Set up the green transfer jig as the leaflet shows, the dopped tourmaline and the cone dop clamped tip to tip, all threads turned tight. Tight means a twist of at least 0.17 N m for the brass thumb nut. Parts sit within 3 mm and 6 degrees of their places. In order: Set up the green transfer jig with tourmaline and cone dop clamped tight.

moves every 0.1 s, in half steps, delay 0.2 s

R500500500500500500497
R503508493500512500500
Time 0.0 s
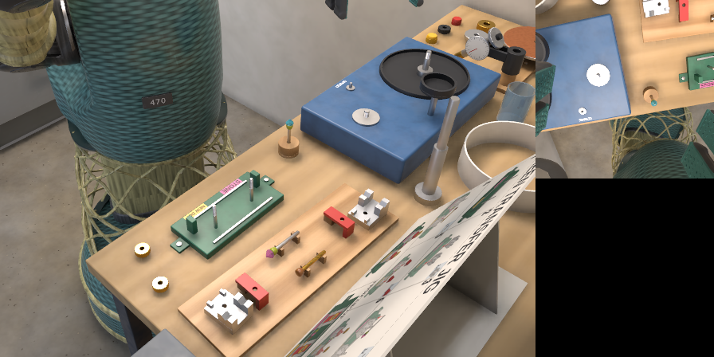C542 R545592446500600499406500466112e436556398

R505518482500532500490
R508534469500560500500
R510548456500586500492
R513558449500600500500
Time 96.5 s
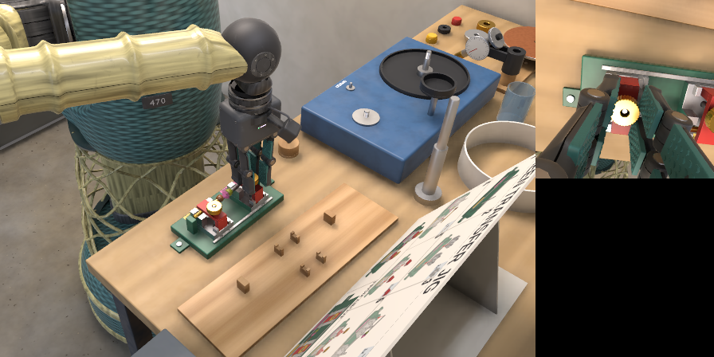C542 R499653419500600500416500445020e389584371

R502500499500610500500
R502500499500610500500
R502498499500610500500
R502498499500608500500
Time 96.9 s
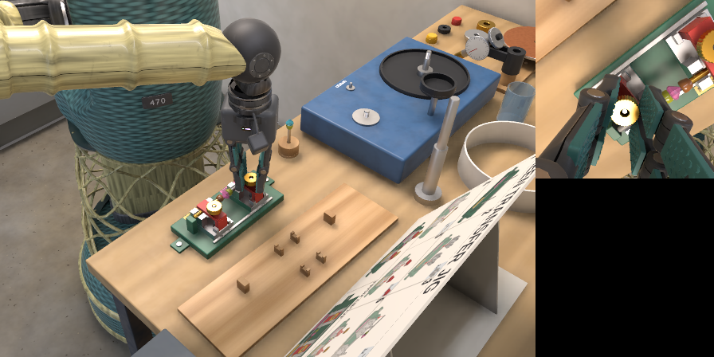C542 R499653419500600500402500522020e388575375

R502498499501610502500
R502498499501610502500e506450532
R502498499498610501500
R502498499498610501500
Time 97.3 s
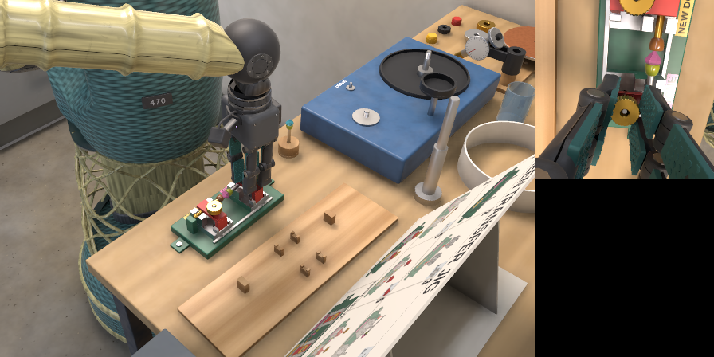C542 R499654419500600501449500586020e389564381

R502498499500612500500
R502498499500614500500
R502498499499614503500
R502498499501616502500
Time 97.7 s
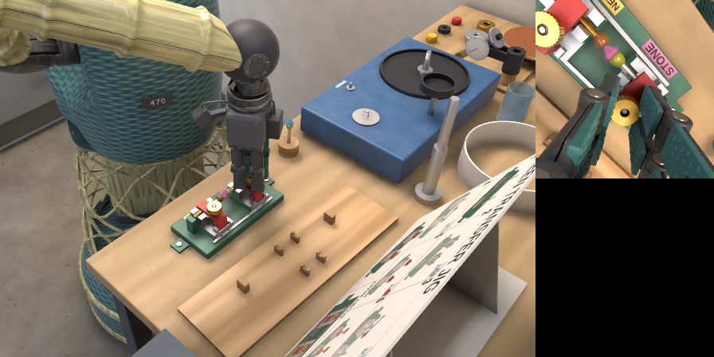C542 R499654419501600500529500596020e390552389

R502498499500614500500
R503496501498614501500
R504496500498614501500
R504496500498614501500
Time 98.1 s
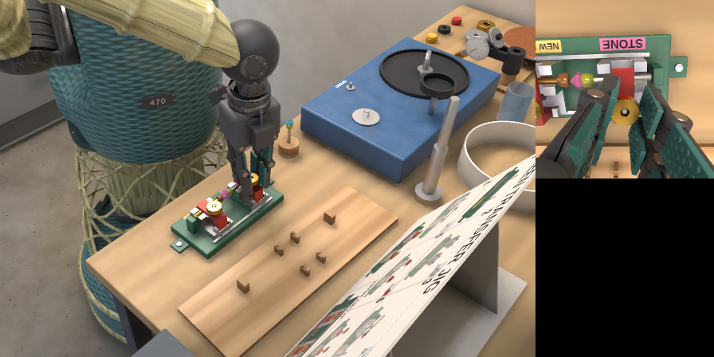C542 R498654419500600501592499540020e394538401

R504496500498614501500
R504496500500612500500
R504496500498594501500e523472547
R504496500498568501500e503498501
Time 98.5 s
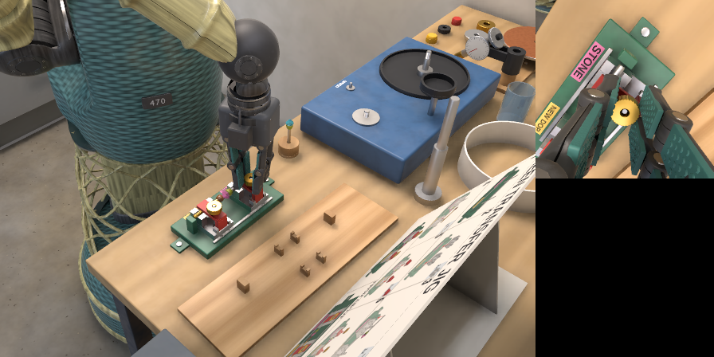C542 R498654419500600501590500456020e401525418

R503496498500538500500
Re496504493
hold
hold
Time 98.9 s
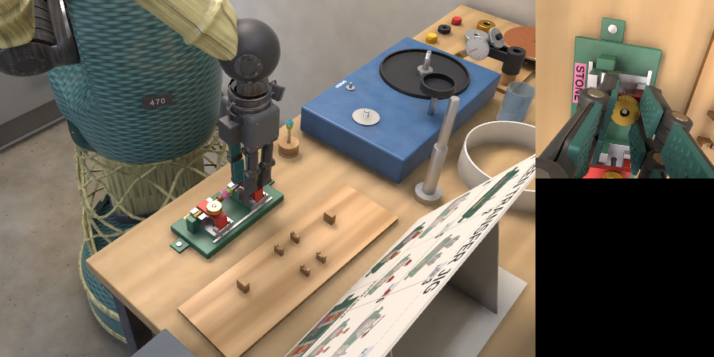C542 R498654419500600500564500423020e404522423

R500500500500500500500
hold
hold
hold
R500500500500500500511
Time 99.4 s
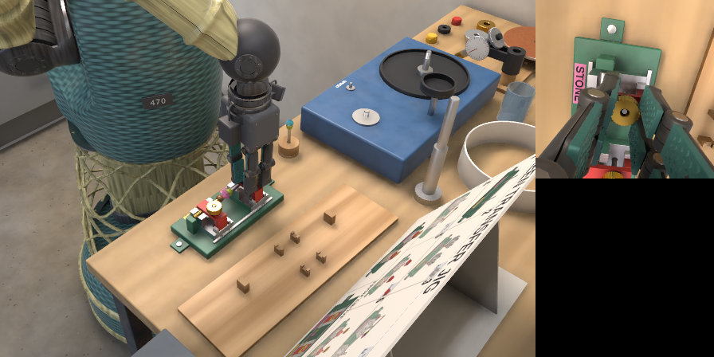C542 R498654419500600500563500423020e403522423

R502498499
hold
R503498501
R501498502500496500500
R500500500500460500500
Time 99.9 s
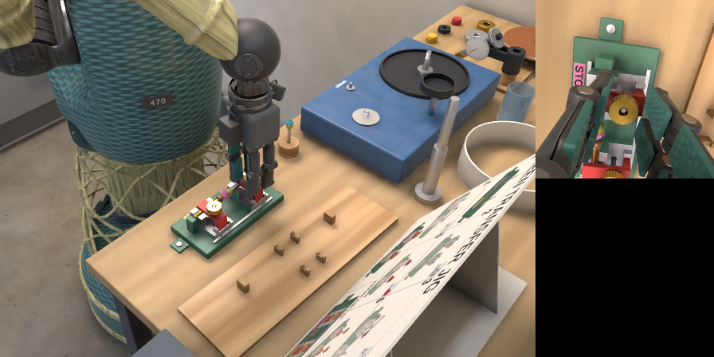C542 R498654419500600500563500423032e403522423

R498500501500414500500
R499502498502390499500
R500500500502384499500
R500500500500384500500
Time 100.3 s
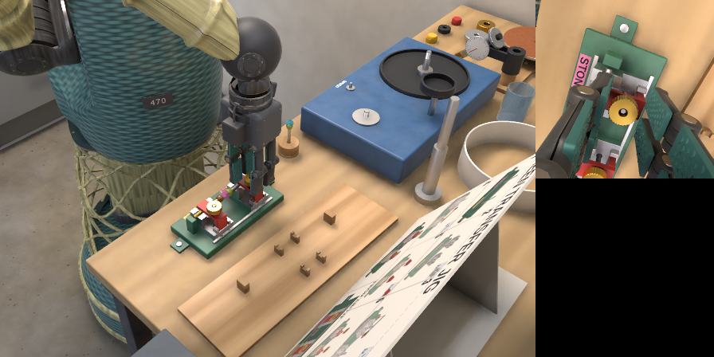C542 R499654419500600500584500446032e400527415

R500500500499384498500
R500502500499384498500
R498502501500384500500
R501502502500386500500
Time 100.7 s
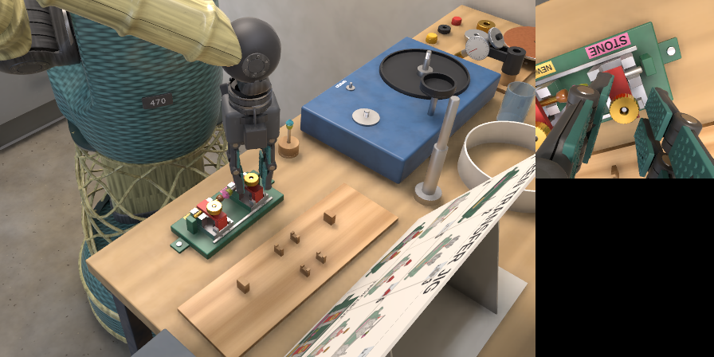C542 R499653419500600500595500531032e393542398

R500502500500390500500
R500500500500388500500
R500500500500388500500
R500502500500392500500
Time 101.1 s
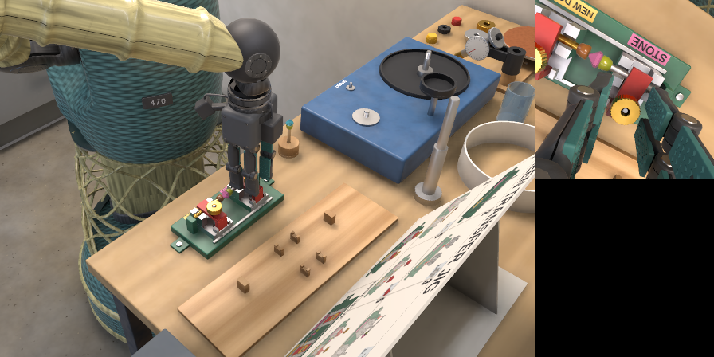C542 R499654419500600500539500592032e389555386

R501502502500394500500
R501500502500394500500
R500500500500394500500
R500502500500394500500
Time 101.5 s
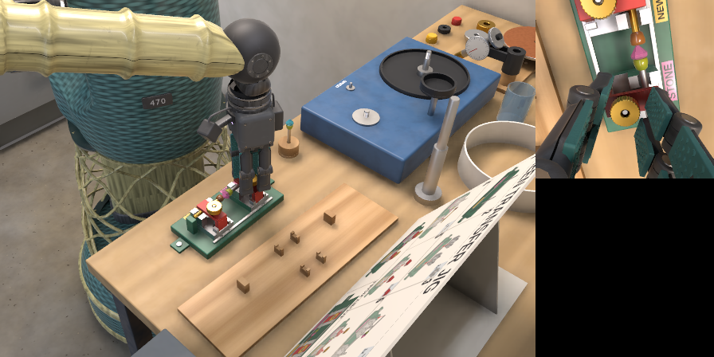C542 R499654419500600500458500591032e388567378

R500502500500396500500
R500500500500396500500
R500500500500394500500
R501500502500394500500
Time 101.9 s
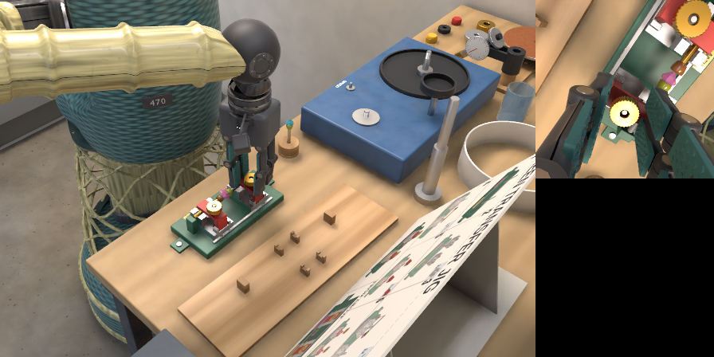C542 R499654419500600500406500534032e388578373

R501502502500394500500e505548482
R500500500500394500500
R500500500500394500500
R501500502500394500500
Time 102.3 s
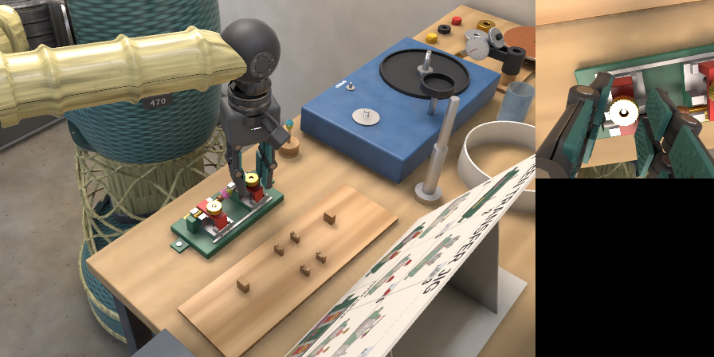C542 R499653419500600500406500465032e389587369

R501502502500402500500
R500502500500418500500e505534490
R500500500500442500479
R501500502500474500500
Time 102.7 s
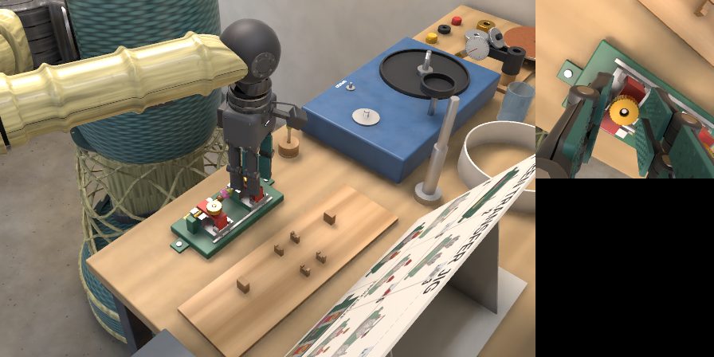C542 R499654419500600500467500406032e389595367

hold
hold
R500500500500520500500
R500500500498562501500
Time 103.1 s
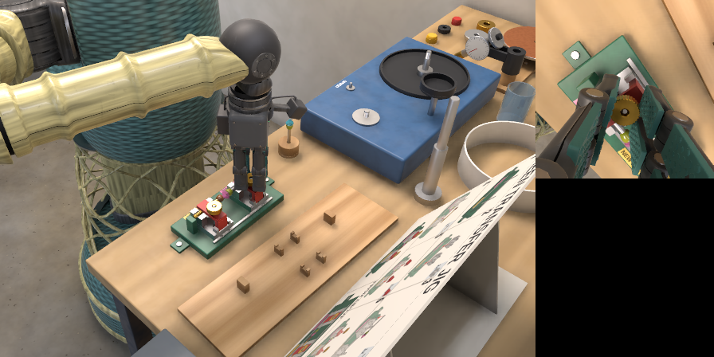C542 R499654419500600500492500400021e390599366

R500500500498594501500
R499500498498606501500e495466510
R499500498498606501500
R499500498498606501500
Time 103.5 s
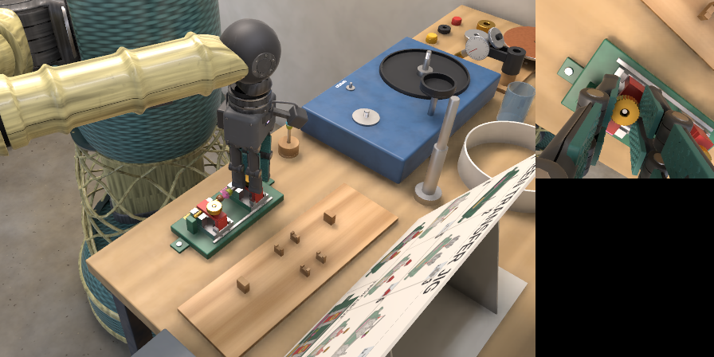C542 R499654419500600500454500411021e389594367

R500500500499606503500
R499500498499608503500
R499500498498606501500e499458517
R499500498498606501500
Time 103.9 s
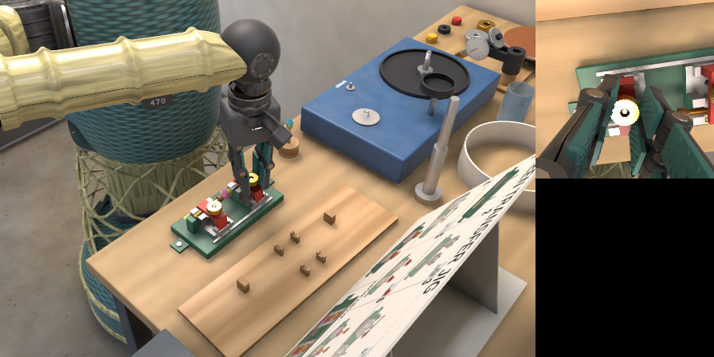C542 R499654419500600500404500471021e389585370

R499500498499606503500
R500498500499606503500
R499498498499606503500
R499498498498606501500e502452525
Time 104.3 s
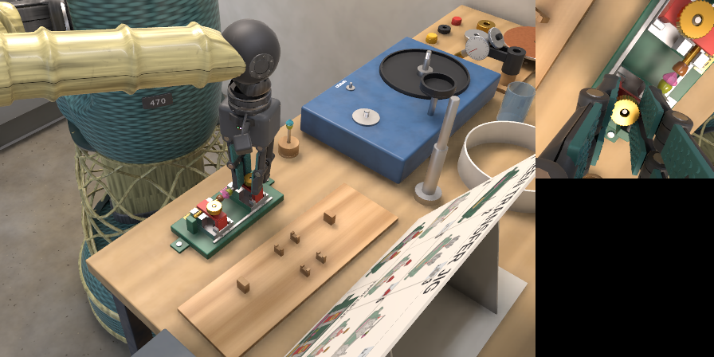C542 R499654419500600500413500549021e388576374

R500498500499608503500
R500498500501610502500
R500498500498610501500
R500498500498610501500
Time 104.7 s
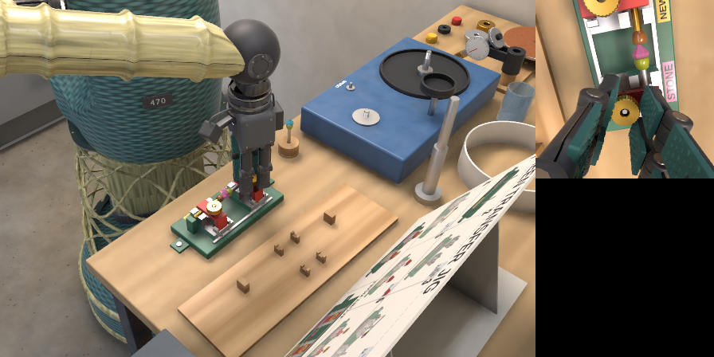C542 R499654419500600500475500597021e389566379

R500498500501612502500
R500498500501612502500
R500498500498612501500
R500498500498614501500
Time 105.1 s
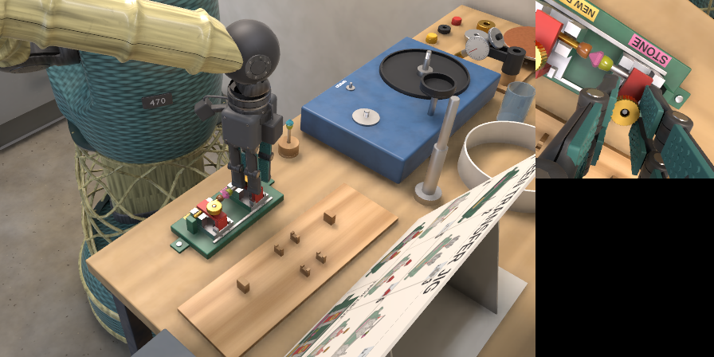C542 R499654419500600501555499583021e390553388

R500498500499618503500
R502498499499618503500
R503496501498616501500
R503496501498612501500
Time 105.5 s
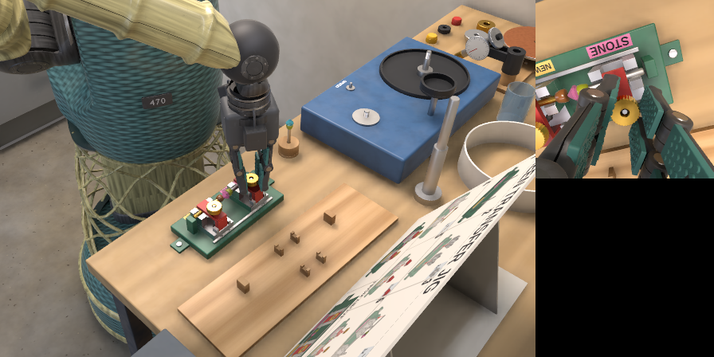C542 R498654419500600501599499512021e394539400

R503496501498596501500
R503496501499572503500
R502496499500542500500
R502496499500516500500
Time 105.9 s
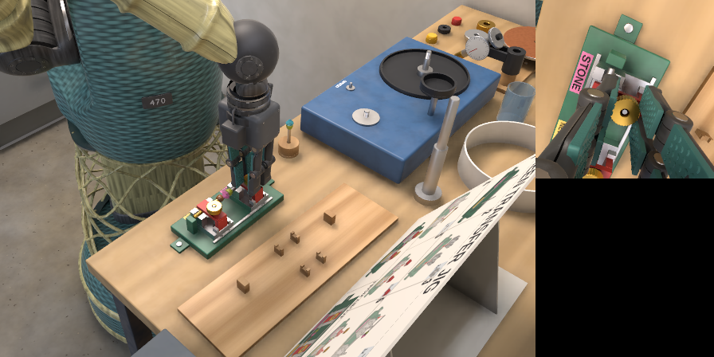C542 R498654419501600500577500436021e400526416

hold
hold
R500500500500500500500
hold
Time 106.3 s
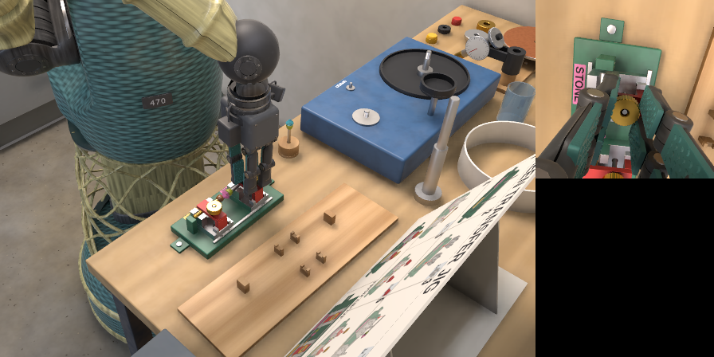C542 R498654419500600500563500422021e402523421

hold
hold
R500500500500500500500
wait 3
R500500500500500500511
R500498500500498500500
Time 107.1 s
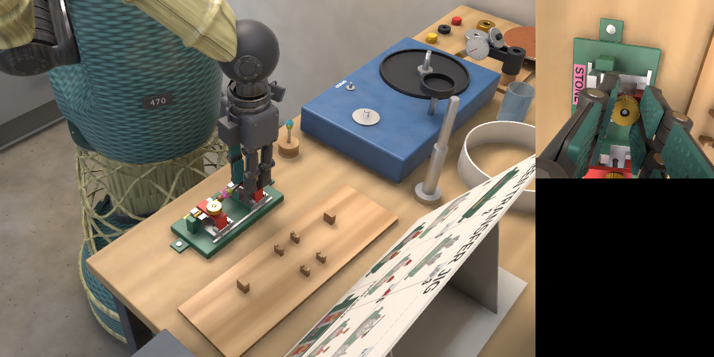C542 R498654419500600500562500422021e402523421

R502496499500496500500
hold
R501500502500492500500
R499500503500452500500
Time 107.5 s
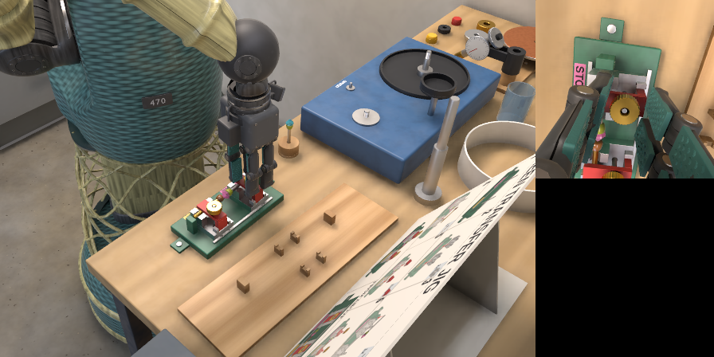C542 R498654419500600500563500423032e402523421

R500500500500408500500
R498502497500386500500
R499502498500384500500
R501500502500384500500
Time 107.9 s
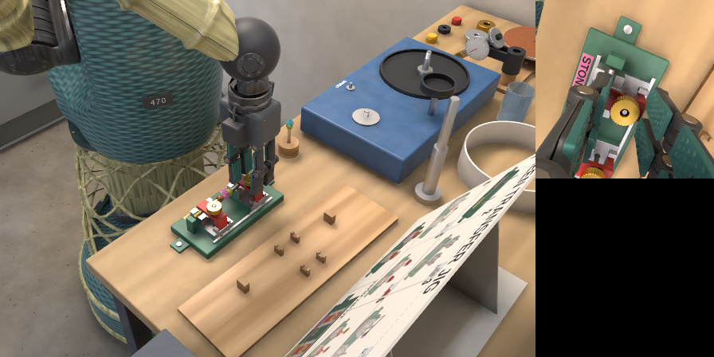C542 R498654419500600500587500450032e398528413

R501500502500384500500
R500502500500388500500
R500502500500388500500
R500502500500390500500
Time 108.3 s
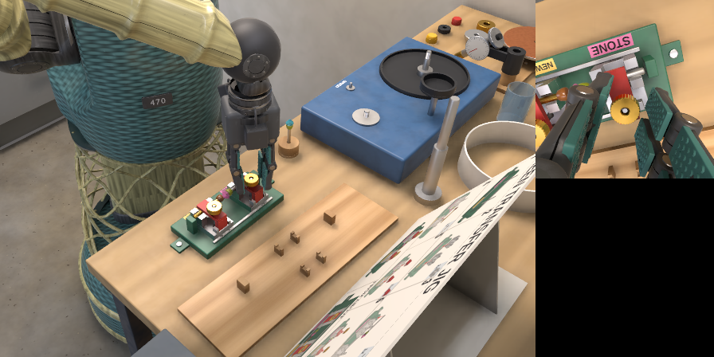C542 R498654419500600500594500535032e392543396

R500500500502390499500
R498500501502388499500
R500502500500390500500
R501502502500392500500
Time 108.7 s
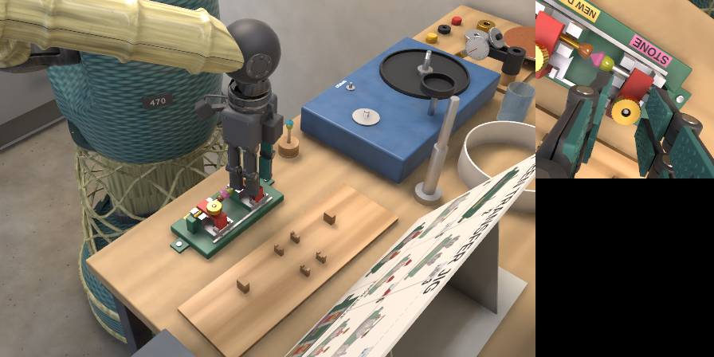C542 R498654419500600500537500593032e389557385

R501500502500392500500
R500500500500394500500
R500500500500394500500
R500502500500396500500
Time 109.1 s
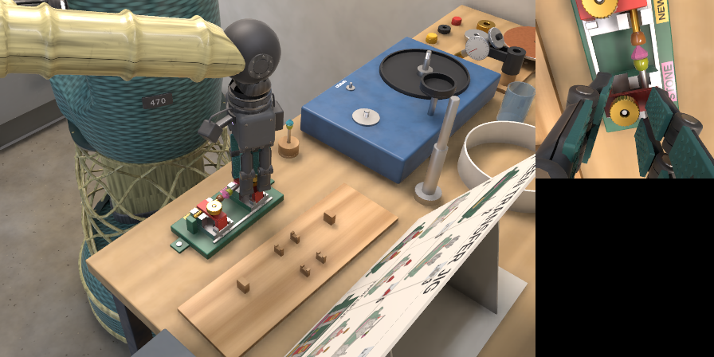C542 R498654419500600500456500590032e388568378

R500502500500394500500
R500500500500394500500
R501500502500394500500
R501500502500396500500e504548481
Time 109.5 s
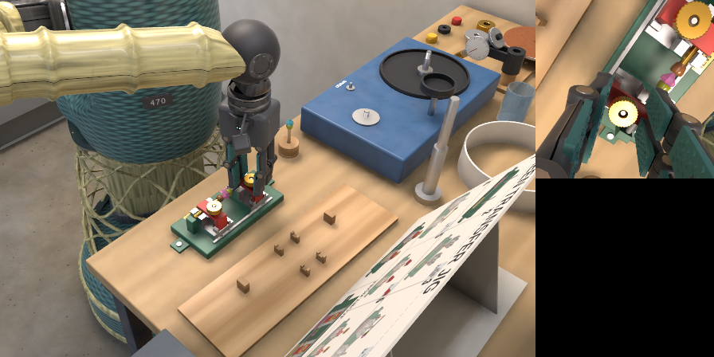C542 R498654419500600500405500531032e388578373

R500502500500396500500
R500502500500394500500
R501500502500394500500
R501500502500394500500
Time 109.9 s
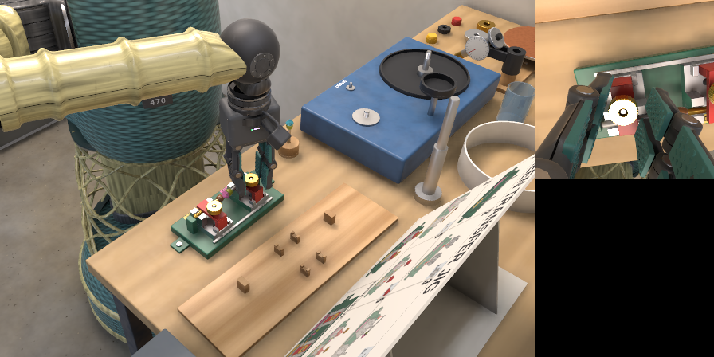C542 R498654419500600500411500454032e389588369

R500502500500404500500e505538490
R500500500500420500500
R500500500500446500479
R501498502500476500500
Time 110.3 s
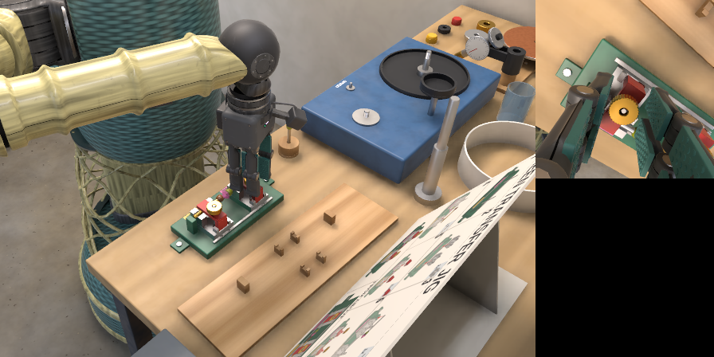C542 R498654419500600500468500405032e389596366

hold
hold
hold
hold
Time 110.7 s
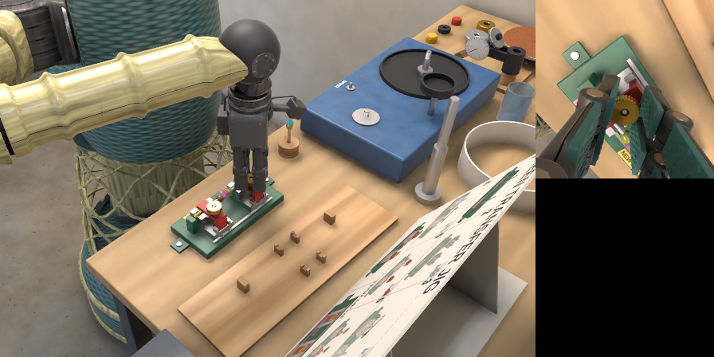C542 R499654419501600500493500400021e390599366

R497500499498524501500
R497500499499566503500
R497500499499596503500e495470508
R497500499499606503500
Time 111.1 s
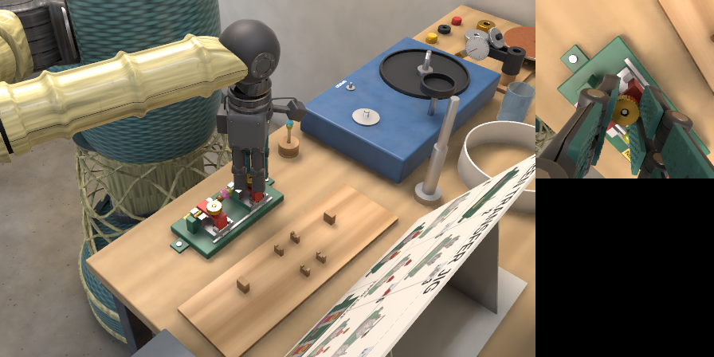C542 R499654419501600500479500402021e390598366

R497500499499608503500
R497500499499608503500
R497500499499608503500e497460514
R497500499499608503500
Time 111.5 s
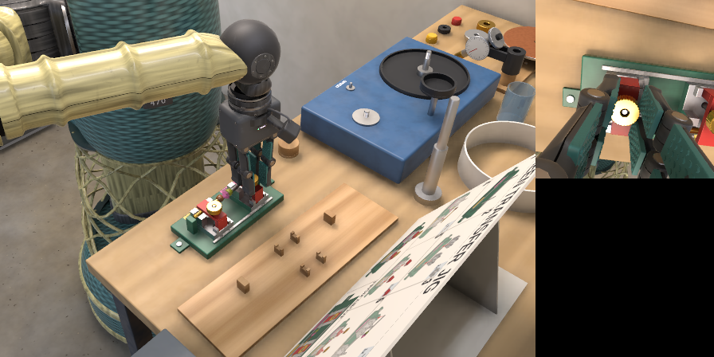C542 R499654419500600500416500445020e389590368

R497500499499608503500
R497500499499608503500
R499500498499608503500e500456519
R499500498499610503500
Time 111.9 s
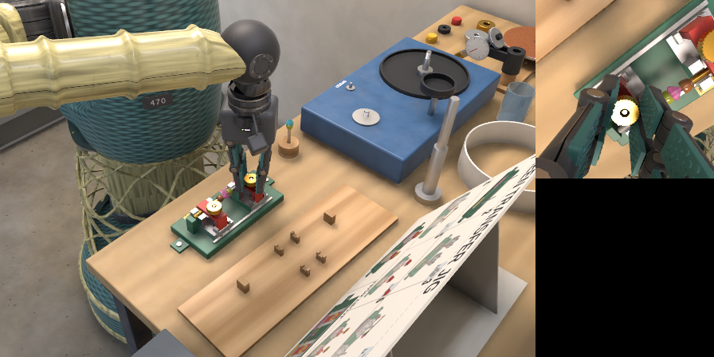C542 R499654419501600500402501521020e388581372

R499500498499610503500
R499500498499608503500
R499500498501608502500
R499498498501610502500
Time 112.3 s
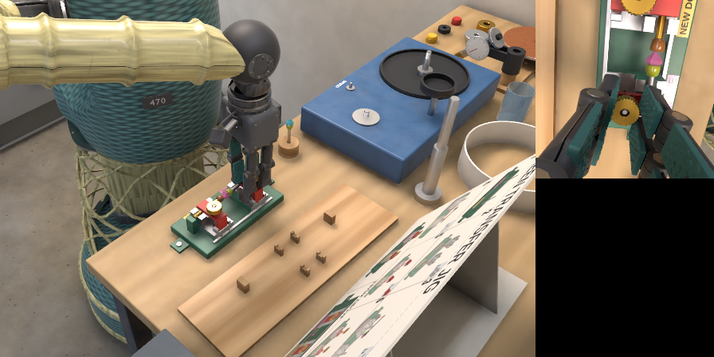C542 R499654419500600500448500585020e388571376

R499498498499612503500e506448532
R500498500499610503500
R500498500498612501500
R500498500498614501500
